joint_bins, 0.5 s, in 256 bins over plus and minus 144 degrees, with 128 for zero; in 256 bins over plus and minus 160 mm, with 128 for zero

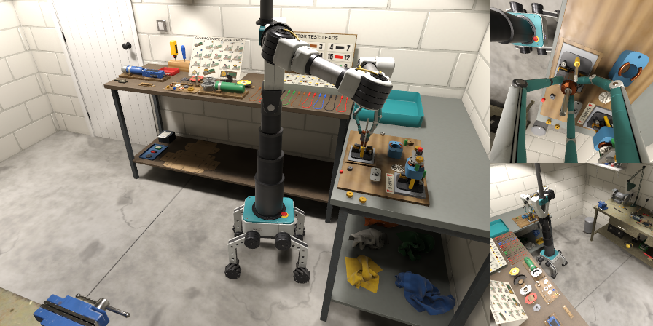R joints 75 41 -91 125 78 -95 111, 433 -119 970, -8 -10 -99, 90 -44 -3, 31, tips 0 -24 198, 16 8 198, -22 11 198. Torso joints 477. Base. Camera 22 -1445 1658, -9 83 -54, 100 9 -2

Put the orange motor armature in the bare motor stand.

127 128 127 127 127 129 128 23 128 128 128 128 128 128 128 128 128 128 128 128 128
